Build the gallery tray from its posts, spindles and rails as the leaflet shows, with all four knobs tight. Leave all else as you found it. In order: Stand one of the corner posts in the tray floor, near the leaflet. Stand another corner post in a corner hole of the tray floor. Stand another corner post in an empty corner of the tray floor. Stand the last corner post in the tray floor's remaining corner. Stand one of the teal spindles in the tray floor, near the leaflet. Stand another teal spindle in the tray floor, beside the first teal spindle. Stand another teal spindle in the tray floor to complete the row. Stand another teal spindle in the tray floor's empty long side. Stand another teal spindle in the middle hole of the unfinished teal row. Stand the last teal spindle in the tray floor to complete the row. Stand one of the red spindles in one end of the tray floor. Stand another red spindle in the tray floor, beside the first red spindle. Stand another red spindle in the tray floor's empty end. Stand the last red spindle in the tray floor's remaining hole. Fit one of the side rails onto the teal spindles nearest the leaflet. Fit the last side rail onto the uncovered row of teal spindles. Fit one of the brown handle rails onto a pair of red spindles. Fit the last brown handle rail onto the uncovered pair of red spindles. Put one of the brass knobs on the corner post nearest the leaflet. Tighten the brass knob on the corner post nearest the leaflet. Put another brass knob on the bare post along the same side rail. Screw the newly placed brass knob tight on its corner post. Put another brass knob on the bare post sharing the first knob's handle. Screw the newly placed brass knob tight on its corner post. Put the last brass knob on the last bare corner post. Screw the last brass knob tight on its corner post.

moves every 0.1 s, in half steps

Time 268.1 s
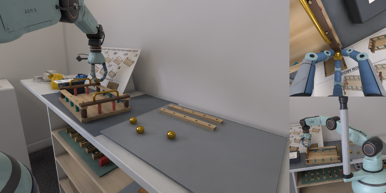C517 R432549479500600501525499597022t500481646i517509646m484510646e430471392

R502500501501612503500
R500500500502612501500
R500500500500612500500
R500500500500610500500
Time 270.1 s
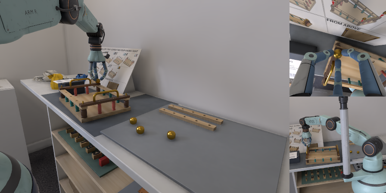C517 R432547479500600500560499420025t500479646i518510646m483511646e429472393

R500500500500390500500t500499500i502501500m498501500
R500500500500392500500t500498500m498500500
R500498500501390498500t500498501i502501501
R500500500501388498500
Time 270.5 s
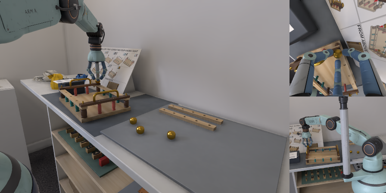C517 R432547479501600500600499490029t500477646i519511646m481511646e429471392

R500500500500390500500
R500500500498390499500
R500500500499390497500
R500500500500390500500
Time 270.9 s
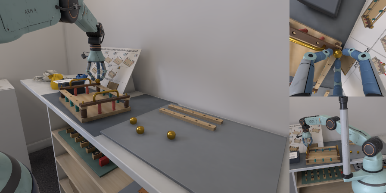C517 R432547479501600500574499568030t500477647i520511647m481511646e429471392

R500500500500390500500
R501500498500390500500
R500500500500390500500
R500500500500390500500
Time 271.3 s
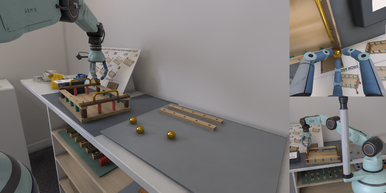C517 R432547479500600501510499600030t500477647i520511647m481511646e430470392

R500500500499390497500
R500500500501390498500
R500500500500390500500
R501500498498388499500
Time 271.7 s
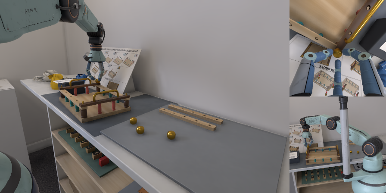C517 R432547479499600501433499574030t500477647i520511647m481511646e430471392

R500500500499388497500
R499500502501390498500
R500500500500392500500
R500500500500390500500
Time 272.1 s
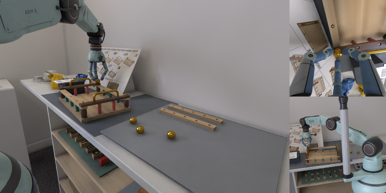C517 R432547479499600500401499490030t500477647i520511647m481511646e430471393

R500502500501390498500
R500506500501388498500
R500508500500388500500
R500510500498390499500
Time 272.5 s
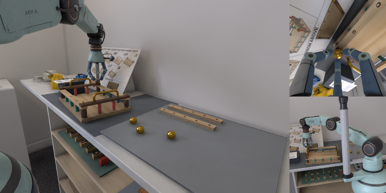C517 R432548479499600499441499419030t500477647i520511647m481511646e430472393

R500510500501398498500
R500506500501436498500
hold
hold
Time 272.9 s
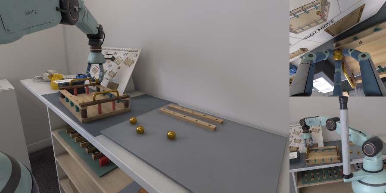C517 R432549479500600500477500403030t500477647i520511647m481511646e430472393

R500500500500500500500
hold
Rt500505500i496498500m504498500
hold
Rt500505500i495497500
Rt500501500i498499500m499500500
Rt500504498i495497498m504497498
Rt500507496i491495495m509495495
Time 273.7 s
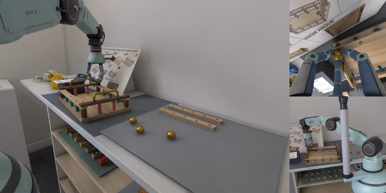C517 R432549479500600500477500403025t500480647i517510647m482510647e430472393

R500500500500508500500t500507497i492495496m509495496
R500500500499546502500
R500500500499588502500
R500500500500606500500i492497496
